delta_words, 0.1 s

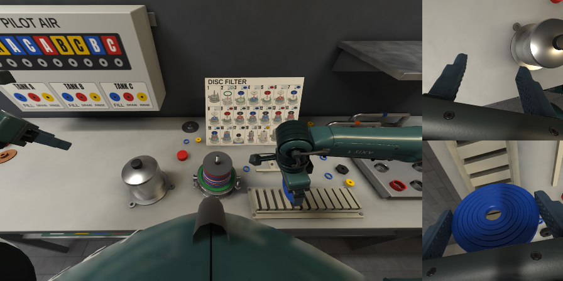R 234 425 219, 33 94 1, 0 -1 100, 97. L -398 289 270, 17 91 38, 91 0 -42, 61. Base. Head 0 47. Camera 560, 0 73 68, 100 0 0

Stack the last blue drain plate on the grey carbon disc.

R left 17 up 38 away 7 tipleft 7 close 10 B500500500
